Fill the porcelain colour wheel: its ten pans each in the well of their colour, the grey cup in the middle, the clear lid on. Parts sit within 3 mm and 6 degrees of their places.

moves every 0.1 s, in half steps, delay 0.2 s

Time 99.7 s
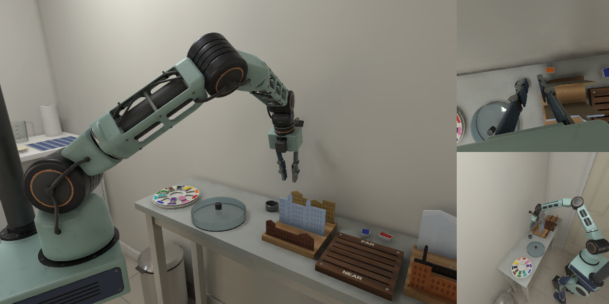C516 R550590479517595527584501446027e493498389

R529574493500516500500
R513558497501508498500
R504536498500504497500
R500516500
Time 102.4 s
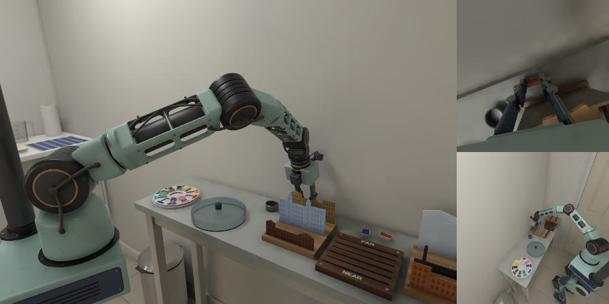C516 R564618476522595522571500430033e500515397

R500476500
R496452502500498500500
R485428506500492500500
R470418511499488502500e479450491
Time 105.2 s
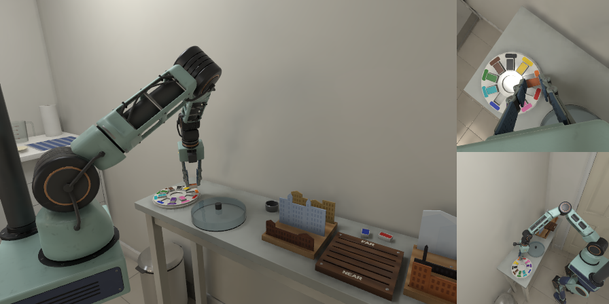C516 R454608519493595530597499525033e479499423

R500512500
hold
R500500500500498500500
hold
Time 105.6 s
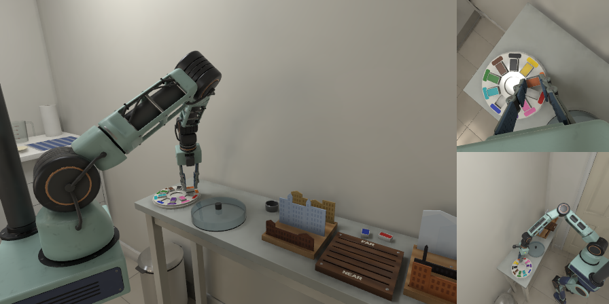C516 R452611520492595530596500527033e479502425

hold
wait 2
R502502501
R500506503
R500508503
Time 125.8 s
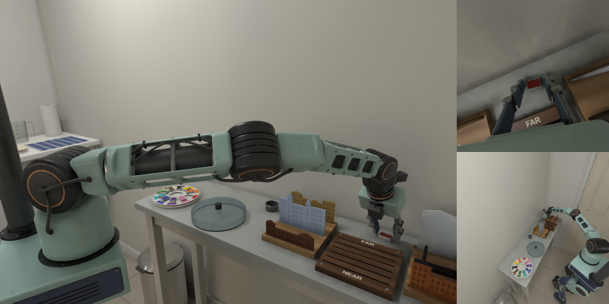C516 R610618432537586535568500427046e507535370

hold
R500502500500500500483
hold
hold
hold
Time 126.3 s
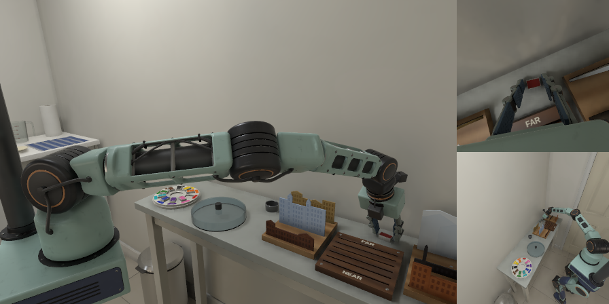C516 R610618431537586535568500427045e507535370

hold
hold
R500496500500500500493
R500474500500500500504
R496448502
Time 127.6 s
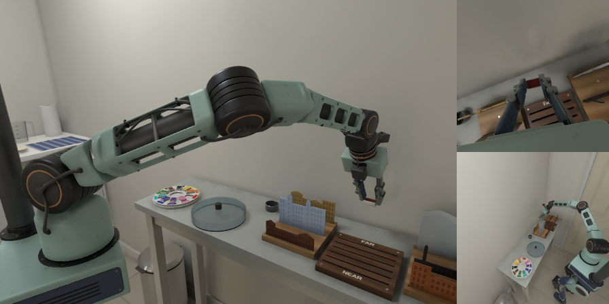C516 R596590438536586537572499430033e500510364

R405490552500490500500
R404498550502492501500
R405504549500492503500
R404506550500492503500
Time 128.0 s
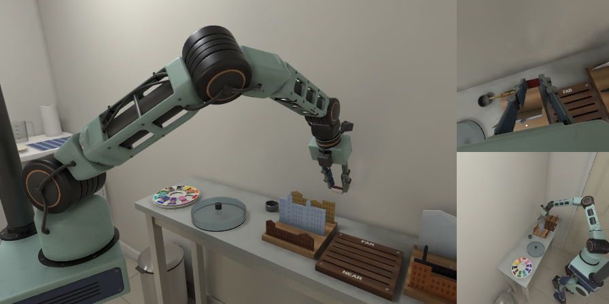C516 R575585449534586538576499435033e492496364

R405506552500492500500
R403506552500492500500
R403506552499492502500
R405506549499490502500
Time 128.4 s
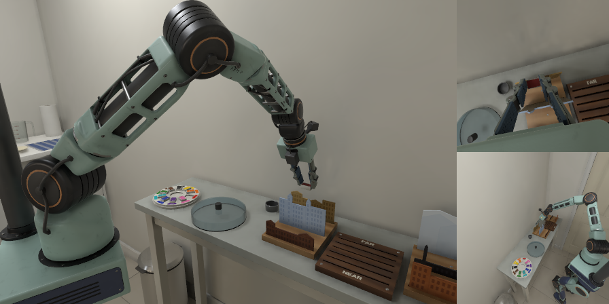C516 R554587460532586541579500439033e485486368

R405506549500490500500
R404506550502492501500
R404504550500492503500e459468552
R403506552499492502500e456470557
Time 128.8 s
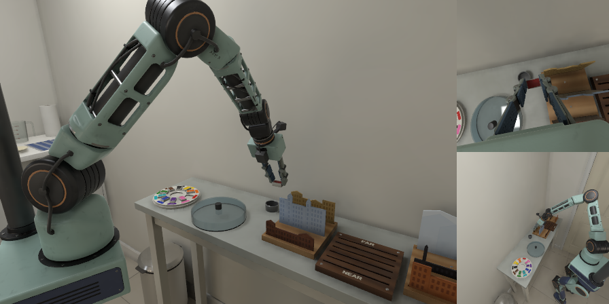C516 R533588470529586542583499445033e478478377

R404506550500492500500
R404506550500492500500
R404504550500492500500
R404506550500492500500
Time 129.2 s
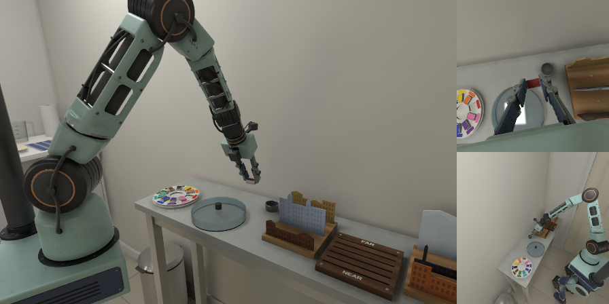C516 R511589481526586544586500450033e468472389

R405506549500492500500
R403506552499492502500
R401506550499492502500
R402508549500492500500
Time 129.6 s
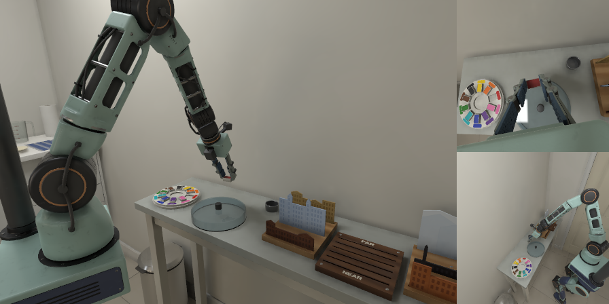C516 R490590492523586546589500455033e456468400

R405514549500492500500
R407522550502492501500
R416540545500492500500
R427556538500492500500
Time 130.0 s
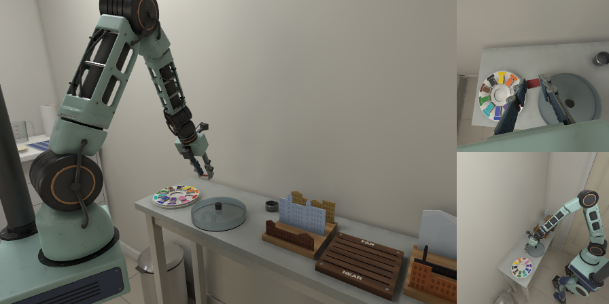C516 R468592503520586546592500460033e447468411

R451564527503494500500
R477562512
R490548502
R500530503500500500500
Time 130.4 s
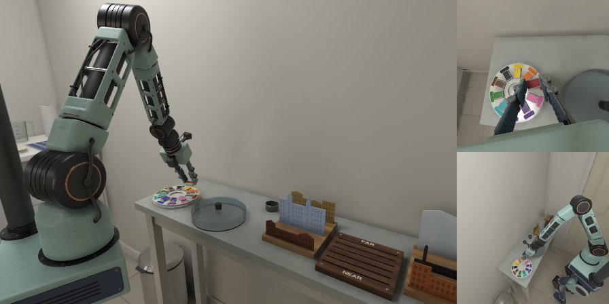C516 R453604511518586548594500465033e439473425

R502514501
R500504500
hold
hold
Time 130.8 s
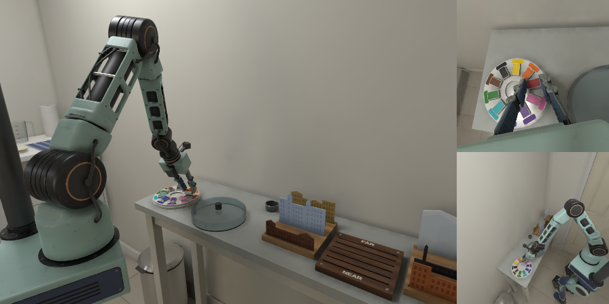C516 R451611511517586548594500466033e442478430

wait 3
R498502496
R497504495
R497508497
R497510500
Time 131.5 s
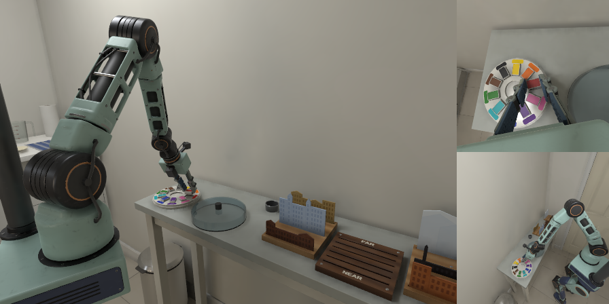C516 R451612511518586548594500466033e443478430

R500512500
R500510500
R500510500
R500510500
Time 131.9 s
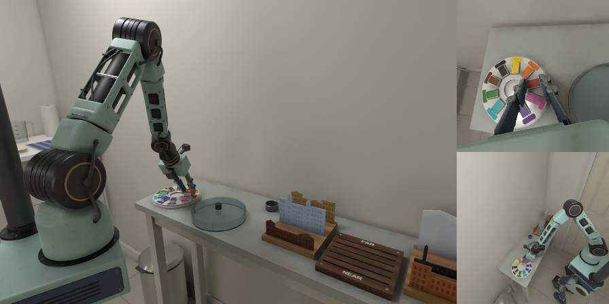C516 R451614511518586548594500466033e444479430

hold
hold
hold
R500502500500500500531
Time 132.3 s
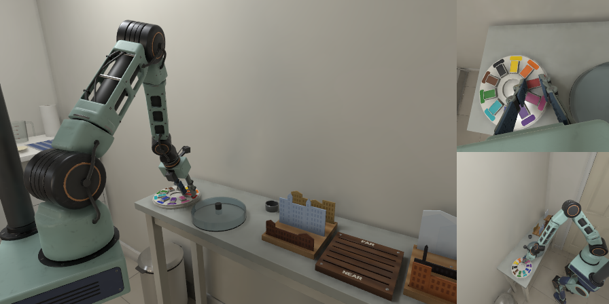C516 R451615511518586548594500466033e446480431

hold
hold
hold
hold
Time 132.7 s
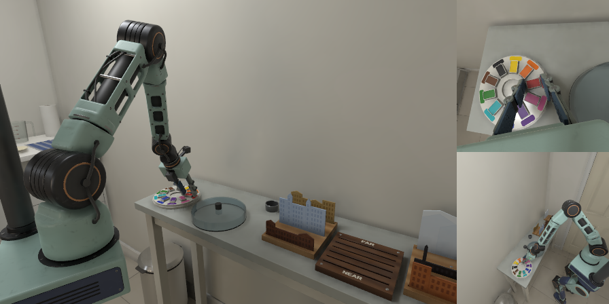C516 R451615511518586548594500466046e446481431

hold
R501496498
R507476498
R517456496
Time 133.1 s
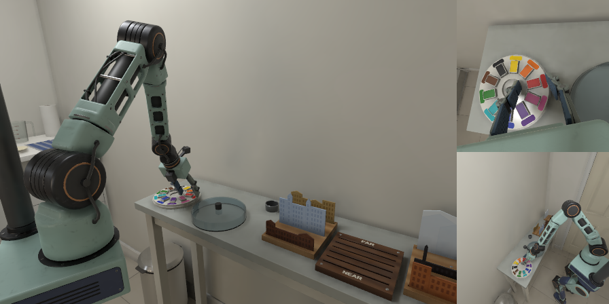C516 R451616511517586548594500466064e446481431

R546456486499500502500
R579470474496500502500e464474481
R599482468496500502500e459486497
R602488468497500500500e472498508
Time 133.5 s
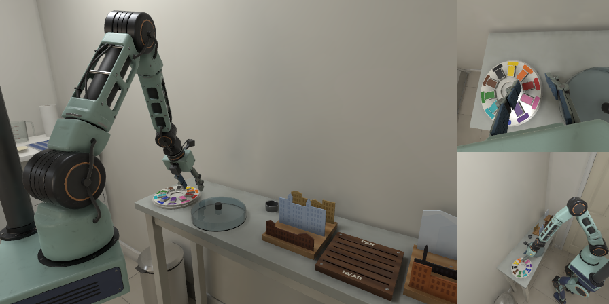C516 R458608508517587547594500466064e442475427

R603496466497500500500
R608498467497500500500
R606498466496500499500
R602496468496500499500
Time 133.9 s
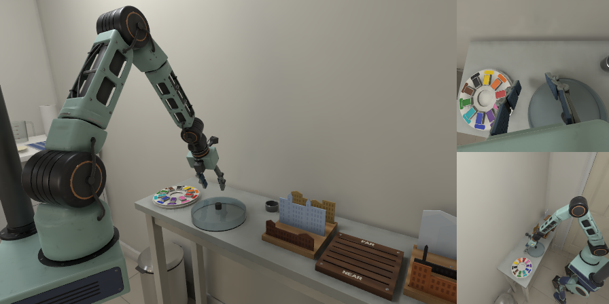C516 R481606502516588546594501466064e438474427

R603496466497502500500
R602496468496502502500
R603496466
R602498468497500500500
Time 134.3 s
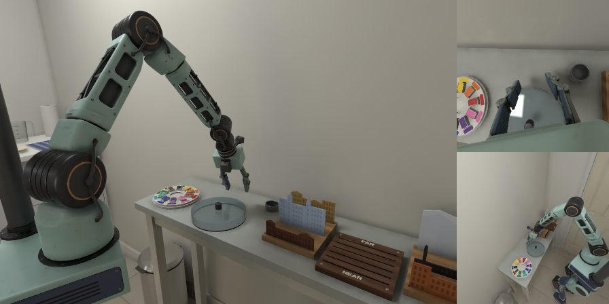C516 R504605494515589543594500466064e445477428

R599500468497500500500
R591502472
R562512481498500499500
R537520487
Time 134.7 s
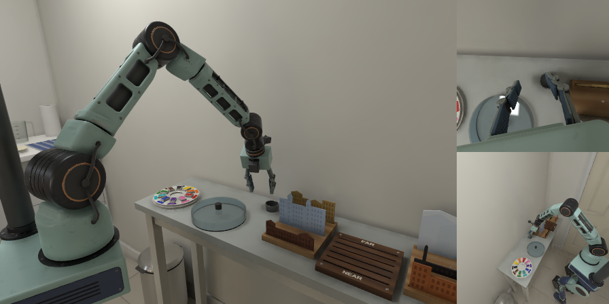C516 R526605487514590540594501466064e455483429

R515516494
R506504499500500500500
hold
hold
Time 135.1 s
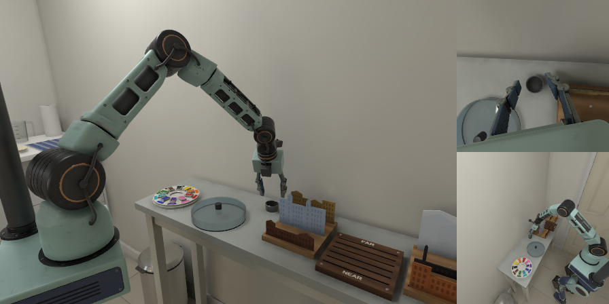C516 R533607485514591540594500466064e461488430

hold
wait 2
R497512497
R497526495
R498532496
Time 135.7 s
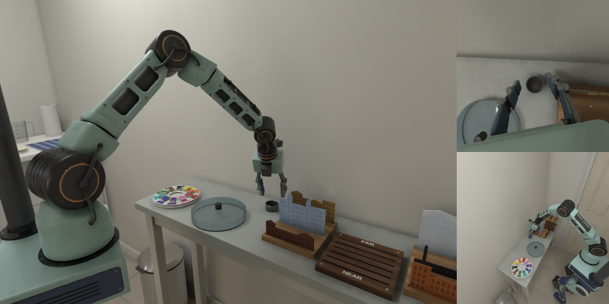C516 R533607485514591540594500466064e461488430

R498532499
R500526500
R500518500
R500510500
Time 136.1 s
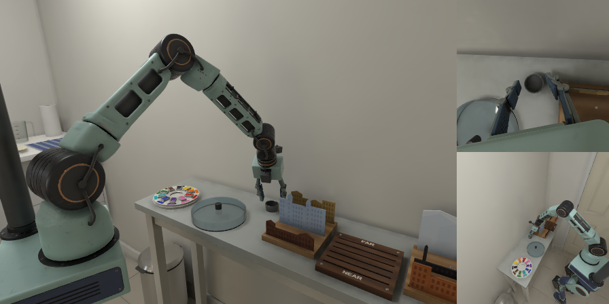C516 R533614485514591540594500466064e464491431

hold
hold
hold
R500498500500500500482
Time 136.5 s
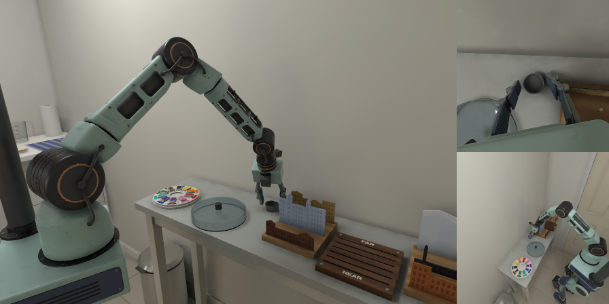C516 R533616485514591540594500466064e465492431

hold
R500500500
hold
hold
hold
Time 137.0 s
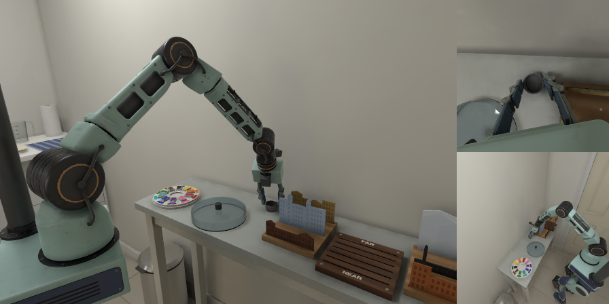C516 R533616485514591540594500466051e465492431

R500488500500500500495
R499466502
R485446506
R460434514500498500500
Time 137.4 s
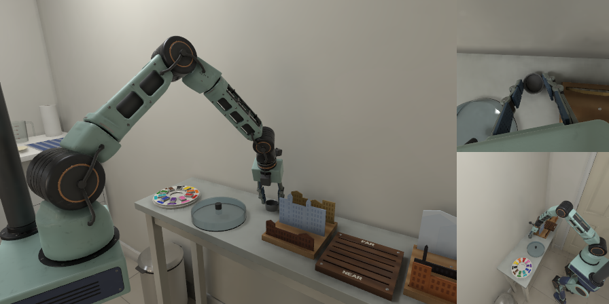C516 R533614485514591540594500466050e464491431

R437442523500496500500
R418462530500496500500
R408482533499496502500
R405494533499496502500
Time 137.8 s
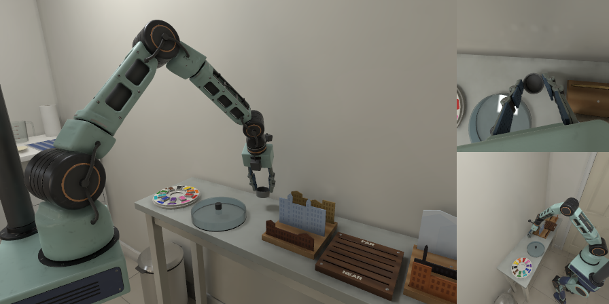C516 R522602488514590541595500468050e455483429

R402500533500496500500
R405502533500496500500
R402502533500496500500
R405504533499496502500
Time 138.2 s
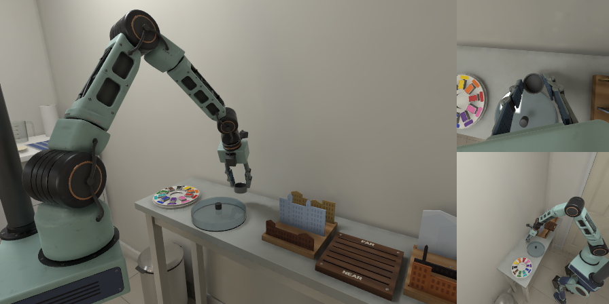C516 R501600495513590541596500470050e443477428

R404502535500496503500
R404502535502494501500
R402502533
R404500535500496500500
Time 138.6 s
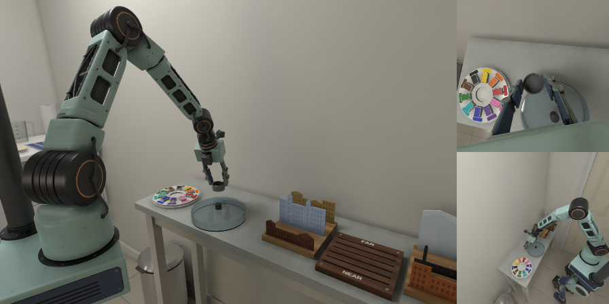C516 R480601502511591541596500473050e433474429

R405502533499496502500
R405502533499496502500
R405502533500496500500
R408506533501496498500
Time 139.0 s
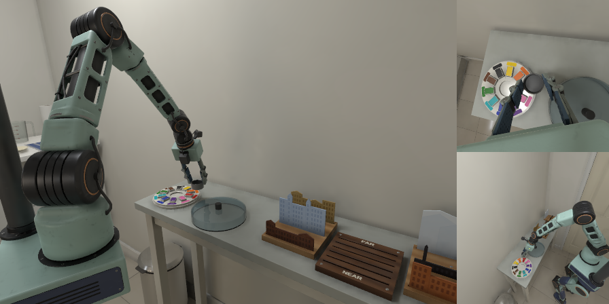C516 R459602509510591541597500476050e421474430

R422516529500496500500
R444528521
R471532510502498501500
R490528502
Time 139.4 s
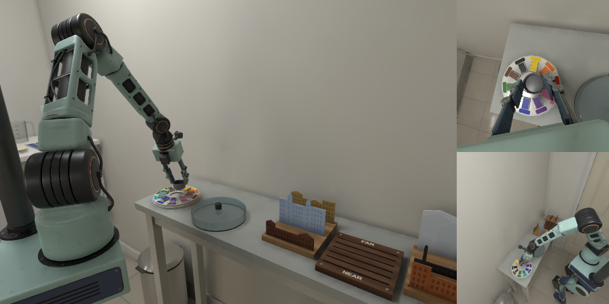C516 R440604516509591541598500479050e408476432

R498516499
R500508500
hold
hold
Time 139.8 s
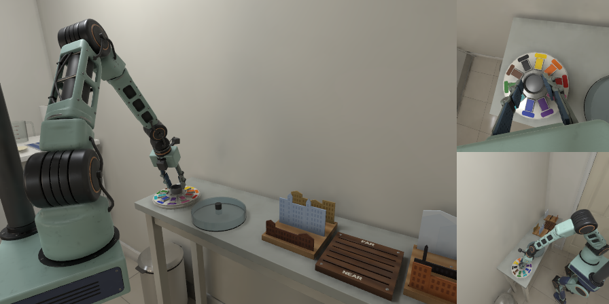C516 R438609516508590542598500480050e409478435

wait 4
R500502497
R501506496
R500508497
R498510499
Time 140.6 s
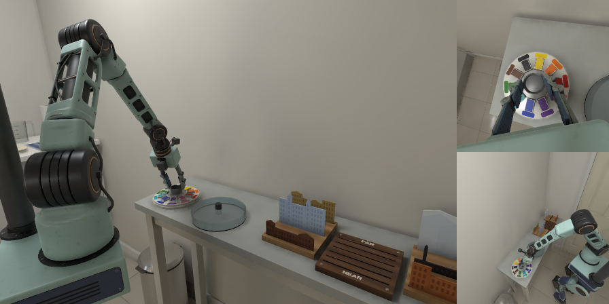C516 R438610516508591542598500480050e410479436

R500510500
R500510500
R500510500
R500510500
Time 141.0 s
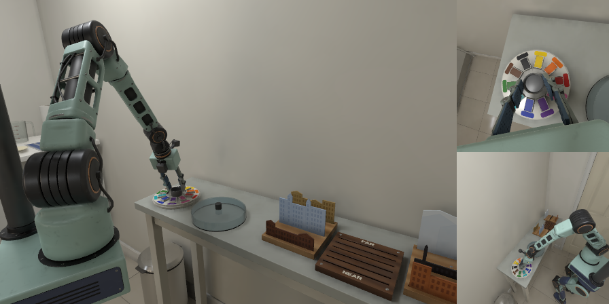C516 R438612516508591542598500479050e411479436

R500506500
hold
hold
R500504500500500500510
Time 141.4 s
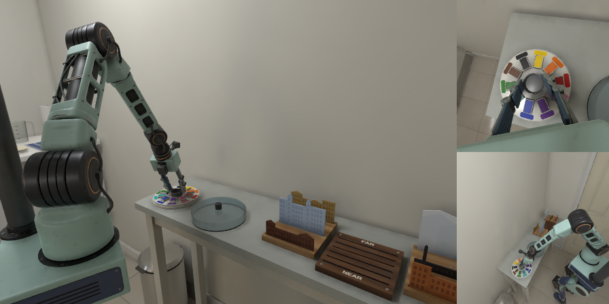C516 R438613516509590542598500479050e413480437

R500504500500500500508
hold
hold
R501486498
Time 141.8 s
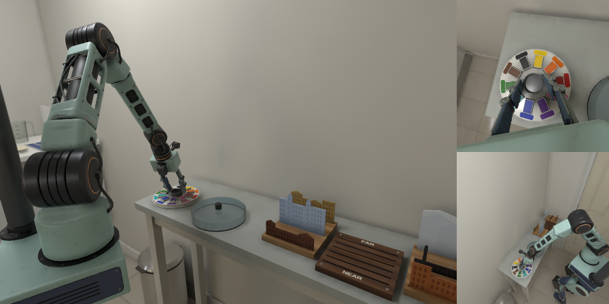C516 R438614516509590542598500479058e413480437

R505464494
R521454478
R548460454503500500500
R568472440506500499500
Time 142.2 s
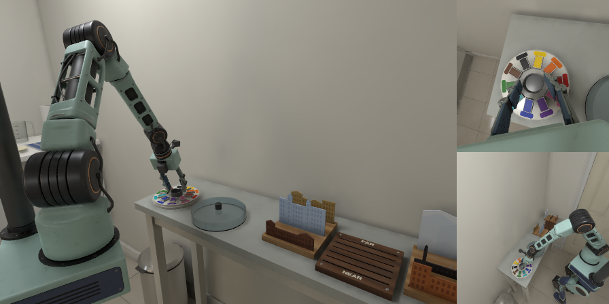C516 R438610516509590542598500479058e411478435

R575482432506500499500e586466446
R569492435503500500500e581478450
R566496436501500498500e582482448
R570496434504500498500e558486455
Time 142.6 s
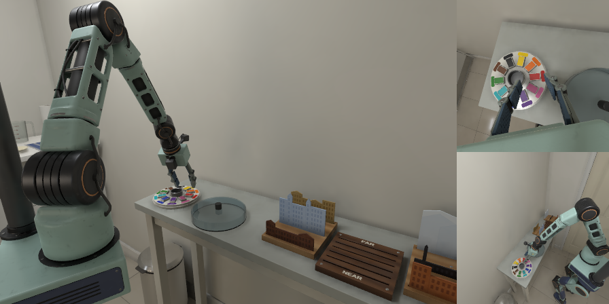C516 R451603504509589545598501479058e425470424

R573496431504500498500
R578494427504500498500
R577494429504500498500
R572496432504500498500
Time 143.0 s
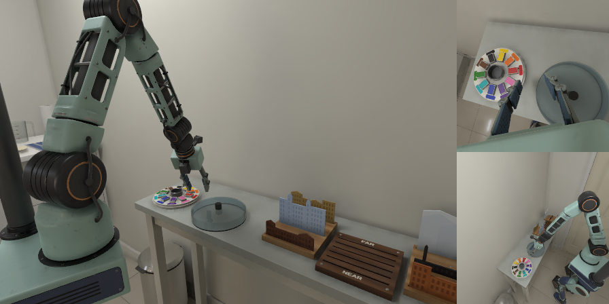C516 R466602490510587548598500479058e437467415

R552496450
R537496465501500498500
R520498483501500498500
R508500494
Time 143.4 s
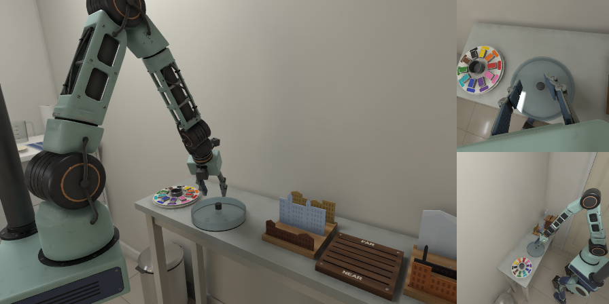C516 R481600476510586551598500479058e442465409

hold
hold
hold
hold
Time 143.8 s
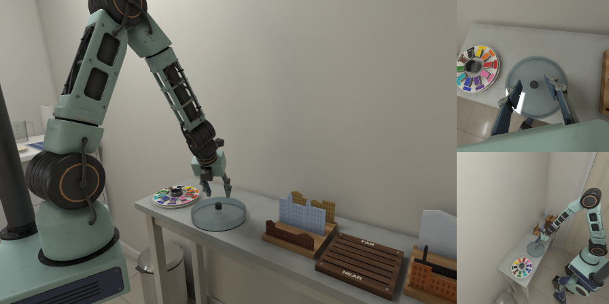C516 R484600474511585551598500479058e443465408

hold
R499514502500500500478
R496528502
R496538502
R498538499
R501532498
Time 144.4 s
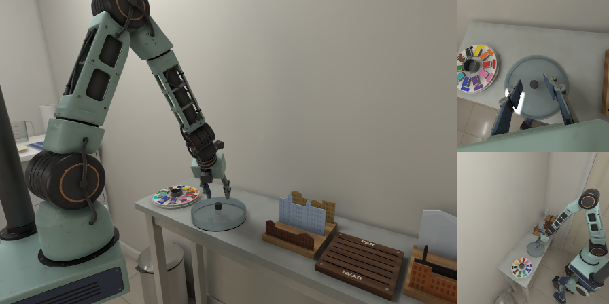C516 R483603474511585551598500479052e444466411

R500522500
R500510500
hold
R500500500
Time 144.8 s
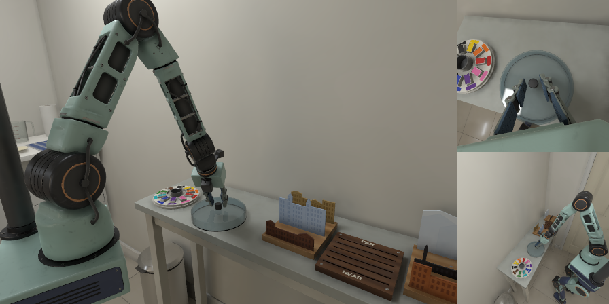C516 R483610474511585551598500479036e446470417

hold
R500500500500500500479
hold
hold
hold
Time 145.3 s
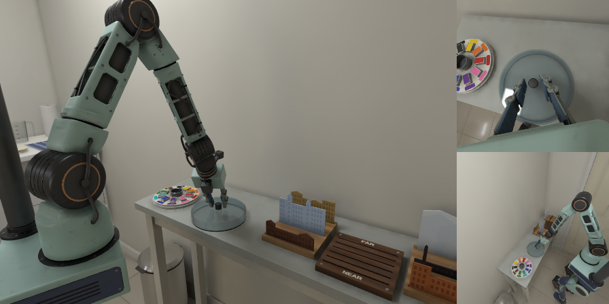C516 R483610474511585551598500479034e446471417

hold
hold
R500496500500500500490
R499478502
